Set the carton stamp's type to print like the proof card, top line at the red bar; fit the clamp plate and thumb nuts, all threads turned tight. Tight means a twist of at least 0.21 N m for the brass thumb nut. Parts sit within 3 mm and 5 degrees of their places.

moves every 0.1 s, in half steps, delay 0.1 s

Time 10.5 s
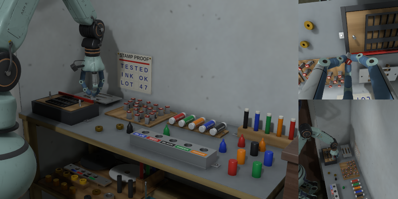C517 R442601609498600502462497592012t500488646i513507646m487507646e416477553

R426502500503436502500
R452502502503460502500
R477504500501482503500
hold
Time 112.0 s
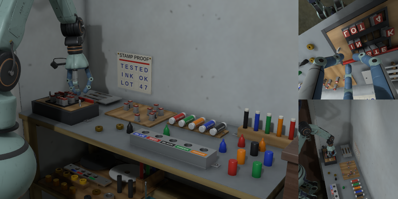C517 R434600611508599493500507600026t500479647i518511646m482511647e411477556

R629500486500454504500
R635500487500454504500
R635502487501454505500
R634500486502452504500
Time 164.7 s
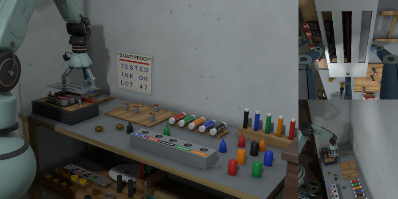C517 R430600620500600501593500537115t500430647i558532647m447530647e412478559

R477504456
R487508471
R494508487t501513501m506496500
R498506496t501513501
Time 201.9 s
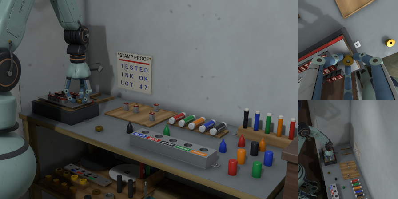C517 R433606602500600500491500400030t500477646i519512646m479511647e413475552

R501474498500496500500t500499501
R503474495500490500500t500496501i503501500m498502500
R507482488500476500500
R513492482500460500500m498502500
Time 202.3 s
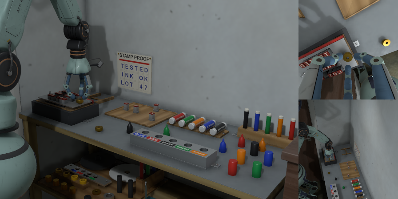C517 R433601601500600500495500400034t500475647i521513646m478512647e411473549

R521498473500442500500i501501500
R525500466500428500500
R528500461500416500500
R531500456498406499500
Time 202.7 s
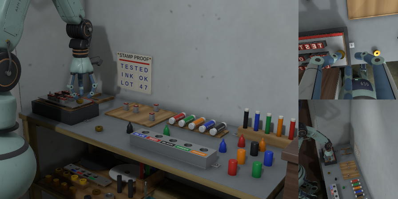C517 R437600596500600501535501406039t500472647i523514646m476514647e412472545

R535500453498400499500
R536500451500396500500
R536500451500396500500
R534500450500396500500
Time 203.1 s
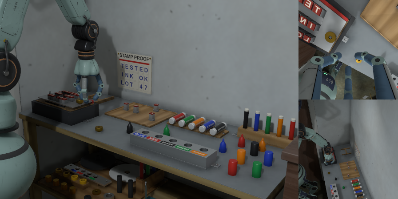C517 R445600586500600500588500453039t500472647i523514646m476514647e412471541

R531502456500404500500
R531506460498410499500
R525522466498422499500
R520540470500434500500
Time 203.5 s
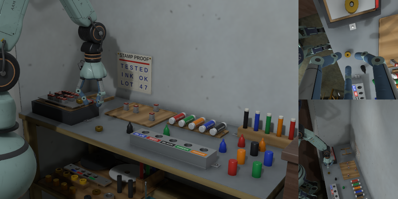C517 R452600576500600500597500523039t500472647i523514646m476514647e414470538

R516554477500452500500
R511560486498470499500
R506552494498484499500
R501536498
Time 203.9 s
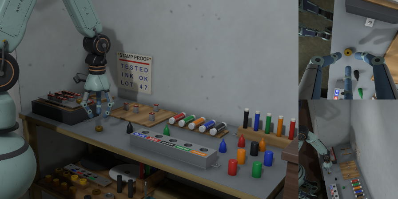C517 R455611571499600500582501558039t500472647i523514646m476514647e422474543

R498520499
hold
hold
hold
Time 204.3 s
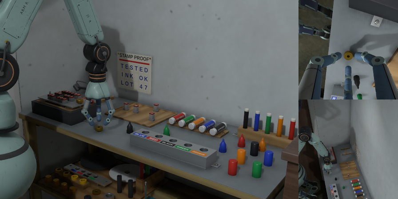C517 R455616571500600500580501560039t500472647i523514646m476514647e425477546

R502512501
R501524503
R501528503
R500524500
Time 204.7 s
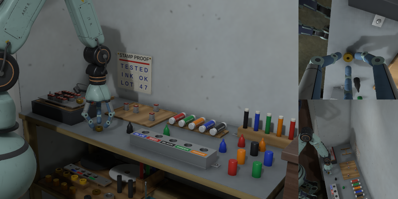C517 R455620571500600499580501560039t500472647i523514646m476514647e427478547

R501516498
R500508500
hold
hold
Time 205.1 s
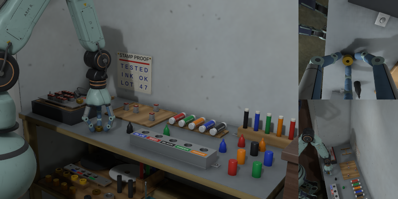C517 R455623571500600500580501560039t500472647i523514646m476514647e429481549

Rt500506500i496498500m504497500
hold
Rt500506500i496498500m505497500
Rt500506500i496497500m505497500
Rt500506500i496497500m505498500
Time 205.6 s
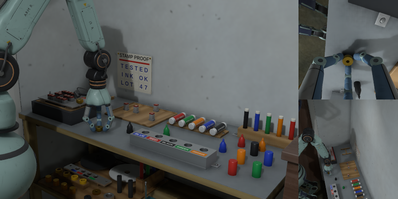C517 R455623571500600500580500560030t500478647i520512646m480511647e429481549

Rt500506500m505497500
Rt500502499i499500500m502499499
Rt500505497i494497497m506495496
Rt500509495i489494494m511492493
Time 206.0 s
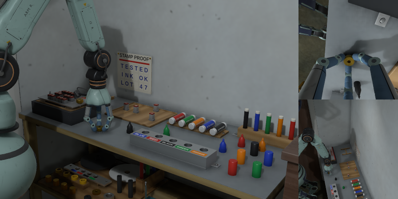C517 R455623571500600500580500560024t500482648i518511647m483511648e429480549

Rt500512494i486492492m515491492
Ri487492493
hold
Ri487493494m514491493
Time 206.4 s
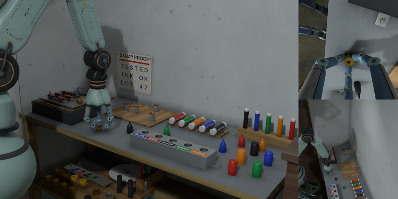C517 R455623571500600500580500560021t500483646i517510646m483510646e429481549

hold
hold
R500476500
R500448500
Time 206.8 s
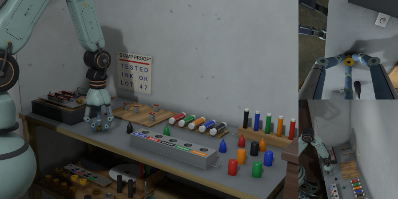C517 R455623571500600500580500560021t500483646i517510646m483510646e429481549

R496422502500494500500
R494406506500486500500
R488414512500476500500
R482436519500466500500
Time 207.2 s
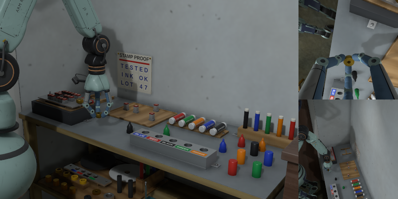C517 R455607572500600500577500564021t500483646i517510646m483510646e418472540

R477466526500454500500
R473490530499444502500
R467500536499434502500
R460500539500426500500
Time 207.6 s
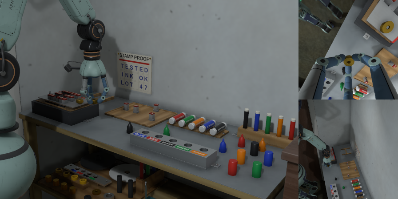C517 R450598577500600500552500585021t500483646i517510646m483510646e412469536

R456500543502420501500
R455500545502416501500
R453500549500408500500
R451500552500402500500
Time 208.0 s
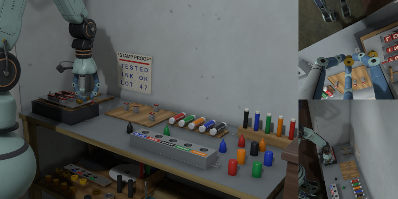C517 R441598586500600500495500600021t500483646i517510646m483510646e410469539

R447500554501398503500
R447500554501398503500
R446500556500396500500
R447500554500396500500
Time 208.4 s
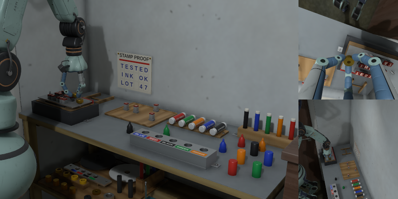C517 R429598597500600500428500570021t500483646i517510646m483510646e409471544

R447500554502398501500t500510496i486494494
R448500553501398503500
R449500551501400503500
R450500549502404501500
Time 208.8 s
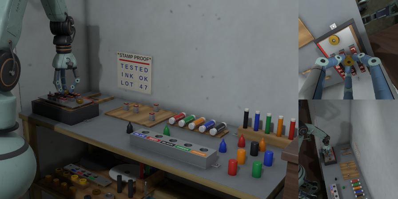C517 R418598609500600500400500498021t500483646i516510646m483510646e406473551

R453500549502408501500
R456500546500414500500
R458500543500418500500
R461500538502426501500
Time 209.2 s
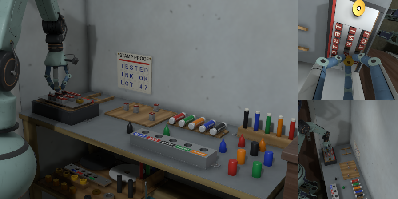C517 R407598620500600500425500434021t500483647i516510646m483510647e403476558

R466500533502436501500
R471500529500444500500
R477500523500454500500
R483502518502466501500
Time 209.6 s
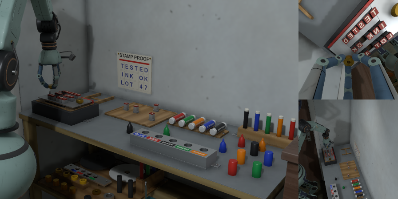C517 R400598628501600500466500406021t500483647i516510646m483510647e401478563

R489506510502480501500
R494510506500488500500
R498510503
R499508502
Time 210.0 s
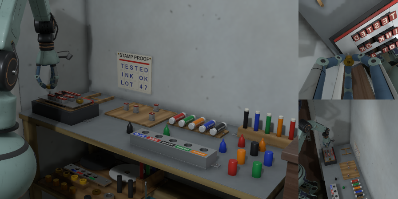C517 R397600630500600500484500401021t500483647i516510646m483510647e400480565

hold
hold
hold
R503502499i488493493
R503504499
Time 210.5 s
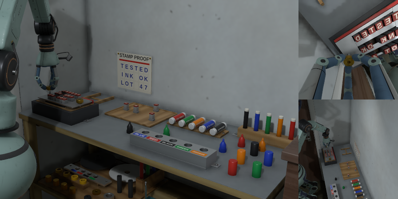C517 R397601631500600500484500401021t500483647i516510646m483510647e400480566

R502504501
R500506500
R500506500
R500506500
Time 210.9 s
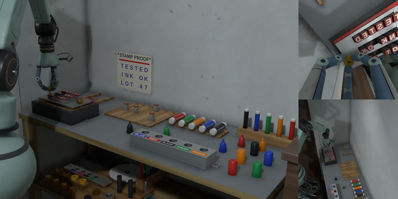C517 R397602631500600500484500401021t500483647i516510646m483510647e400481567

R500506500
R500508500
R500508500
R500506500
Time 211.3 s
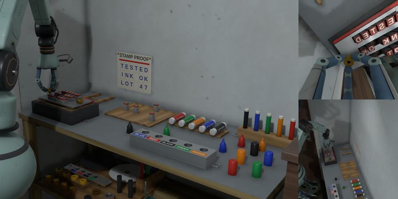C517 R397603631500600500484500401021t500483647i516510645m483510647e400481568

R500506500
R500506500
R500504500
R500504500
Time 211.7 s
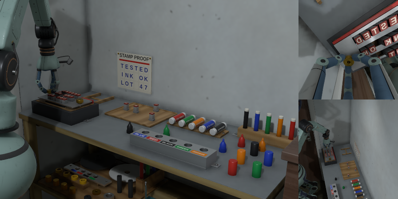C517 R397605631500600500484500401021t500483647i516510646m483510647e400482568

hold
R500500500
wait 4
Ri488493494m515492492
hold
R500500500500502500500
R501500498500510500500
R501500498500546500500
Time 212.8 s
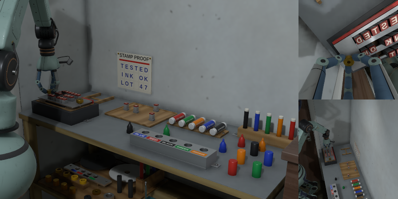C517 R397605631500600500483500401021t500483647i517510646m483510646e400482568

R503500499500584500500
R504500498500602500500
R502500497500608500500i487495494m514490492
R502500497500610500500
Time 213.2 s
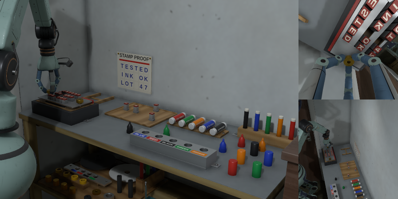C517 R397605630500600500437501423021t500483647i517509646m484511646e400482568

R502500497500608500500
R502500497500608500500
R502500497499606502500
R500500496499608502500
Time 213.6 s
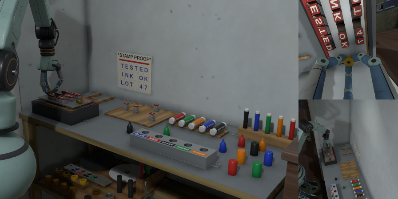C517 R397605630500600500400501493021t500483646i517509646m483510646e400482568

R500500496500608500500
R499500497500610500500
R499500497500606500500i486495494
R499500497500608500500
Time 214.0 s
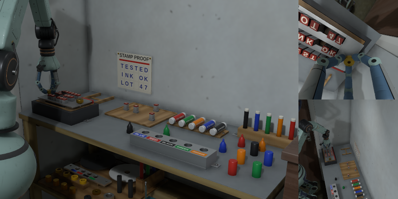C517 R397605629500600500426500567021t500483646i517510646m484511646e400482568

R498500499500608500500t500508496i489496495m511491494
R498500499500608500500t500503499i496498498m504496498
R498502499500604500500t500499500i501500500m499500500
R499502502500564500500t500497500i502501500m497501500
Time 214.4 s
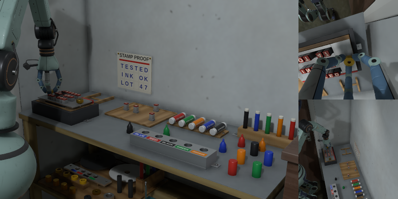C517 R397605629500600500498500600022t500483646i517510646m483511646e400481568

R501500503500516500500t500495500i503502500m496502500
R501500503500460500500t500492500i504503500m495502500
R501500503499416502500t500494500i504503500m497501500
R502500501499396502500t500497500i501501500m499500500
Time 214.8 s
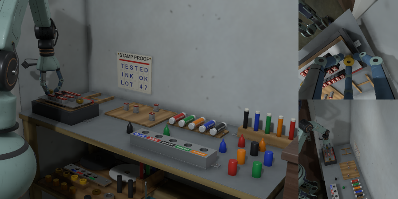C517 R397605630500600500514500599031t500478647i521512646m480513646e400482568

R500500500500392500500m500499500
R500500500500390500500
R500500500500390500500
R500500500500392500500
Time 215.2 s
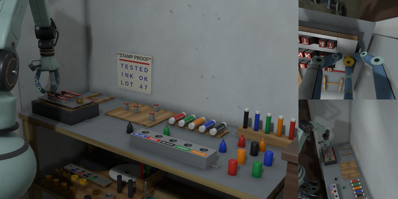C517 R397605630500600500439500579035t500475647i522513646m478513646e400482568

R500500500500394500500
R500500500500394500500
R500500500500392500500
R500500500500390500500
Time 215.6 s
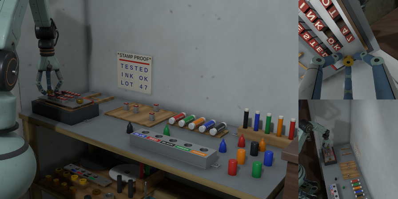C517 R397605630500600500401500511034t500475647i522513646m478513646e400482568

R500500500500390500500
R500500500500392500500
R500500500500392500500t500505500i497498500m504498500
R500500500500390500500
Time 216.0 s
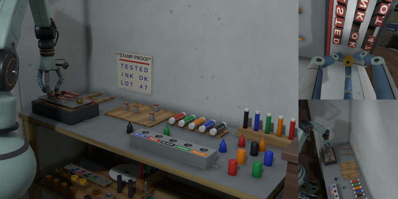C517 R397605630500600500424500436034t500475647i522513646m478513646e400482568

R500500500500396500500t500505500i497498500m504497500
R500500500500438500500t500505500i496498500m504497500
R500500500500486500500t500501500m504497500
R500500500500540500500i496498501m501500500
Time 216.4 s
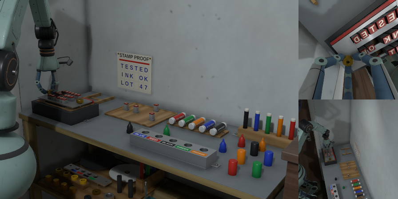C517 R397605630500600500481500402025t500480647i519511646m482510647e400482568

R498500499500584500500t500500499i496498500m500500499
R500500500500604500500t500506498i496498498m505496497
R500500500500610500500t500510496i492495495m511492495
R500500500500608500500t500514494i488493492m515489492
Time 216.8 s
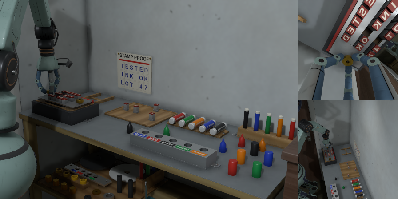C517 R397605630500600500436500423024t500480647i516509647m483511647e400482568

R500500500500608500500t500512495i488493493
R500500500500606500500
R502500501500610500500
R502500501500610500500m513488492
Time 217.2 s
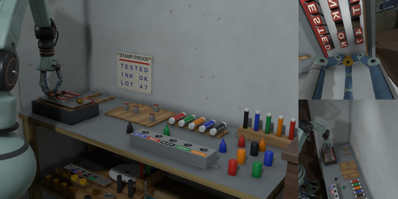C517 R397605630500600500400500493021t500481647i515509646m484511647e400482568

R500500500500606500500
R501500498500608500500
R501500498500608500500
R501500498500608500500
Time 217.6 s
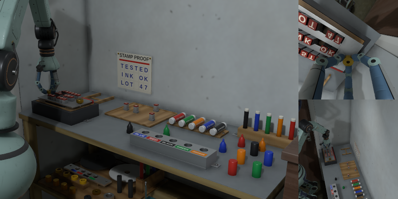C517 R397605630500600500426500567021t500481646i516509646m484511647e400482568

R501500498500608500500t500509496i490494495m510490494
R501500498500608500500t500503499i496498498m504496498
R501500498500604500500t500499500i501500500m499500500
R501500498500564500500t500497500i502501500m497501500
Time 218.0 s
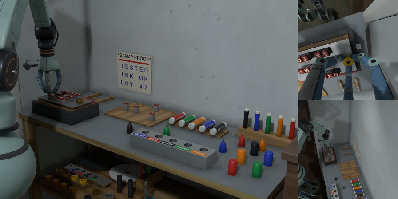C517 R397605630500600500498500600022t500481647i516510646m484511647e400482568

R500500500500514500500t500495500i504502500m496502500
R500500500500460500500
R500500500499416502500
R500500500499396502500i501501500m498500500
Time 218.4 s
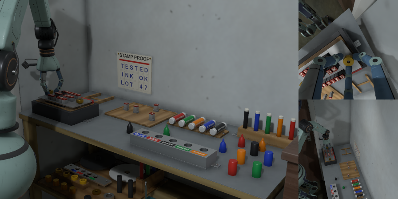C517 R397605630500600500514500599030t500477647i520511646m480513647e400482568

R500500500500392500500t500499500
R500500500500390500500i501501500m499499500
R500500500500392500500
R500500500500392500500
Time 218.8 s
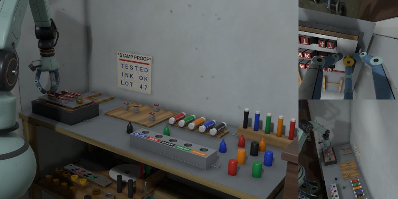C517 R397605630500600500439500579033t500475647i521512646m479513647e400482568

R500500500500392500500
R500500500500392500500
R500500500500392500500
R500500500500392500500
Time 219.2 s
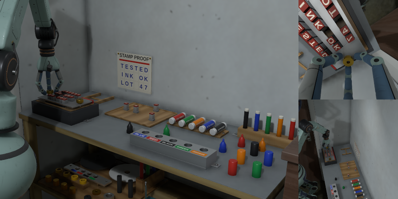C517 R397605630500600500401500510034t500475647i522513646m478513647e400482568

R500500500500394500500
R500500500500392500500
R500500500500390500500t500505500i497498500m504497500
R500500500500394500500i496498500
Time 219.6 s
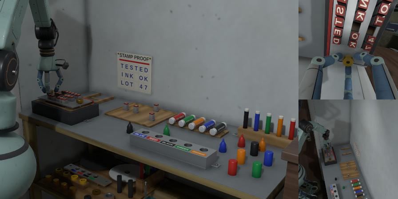C517 R397605630500600500424500435034t500475647i522513646m478513647e400482568

R500500500500398500500t500505500i496498500m505497500
R500500500500434500500t500503500i496498500m505497500
R500500500500474500500t500500499i496498500m501500499
Ri496498500m501501499
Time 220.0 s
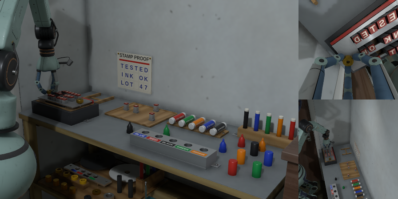C517 R397605630500600500482500402025t500480647i518510646m482509647e400482568

Rt500504499i498498499m506498498
Rt500508497i494496496m511495496
R500500500500504500500t500510497i491495495m513493495
R500500500500512500500
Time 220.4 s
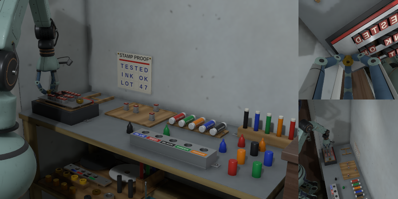C517 R397605630500600500484500401023t500481646i516510646m483509647e400482568

R500500500500544500500
R500500500500584500500
R501500498500604500500
R501500498500608500500t500509496i489495495m512492494
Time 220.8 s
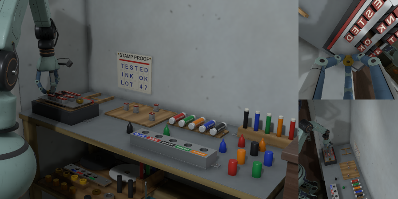C517 R397605630500600500444500417022t500481647i516509646m483510647e400482569

R501500498500608500500t500510495i488494494m514491492
R501500498500608500500t500511495i487493493m515491492
R500500500500608500500
R500500500500608500500
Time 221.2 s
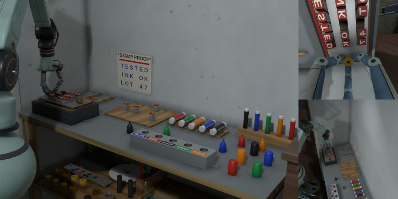C517 R397606630500600500402500483021t500482646i516510646m483510647e400482568

R500500500500610500500
R500500500500608500500
R500500500500606500500
R500500500500608500500
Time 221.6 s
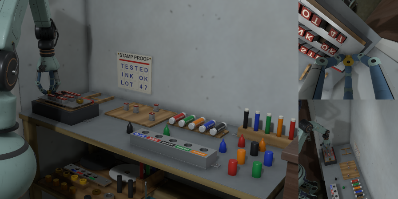C517 R397606630500600500420500560021t500482646i516509646m484510647e400482568

R500500500500608500500
R500500500500608500500t500509496i489495495m512492494
R500500500500608500500t500503499i496498498m505497498
R500500500500602500500t500499500i501500500m499500500
